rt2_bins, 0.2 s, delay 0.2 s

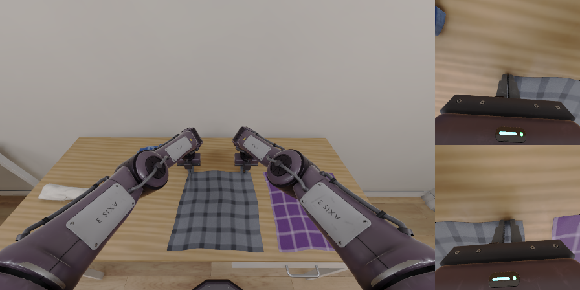R 637 -139 834, 0 0 -100, 0 -100 0, 12. L 640 136 834, 0 0 -100, 1 -100 0, 3. Base. Head 0 45. Camera 138 0 1534, 70 0 -71, 0 -100 0

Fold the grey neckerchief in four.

0 128 128 128 128 128 128 235 128 128 128 128 128 128 246 128 128 128 128 128
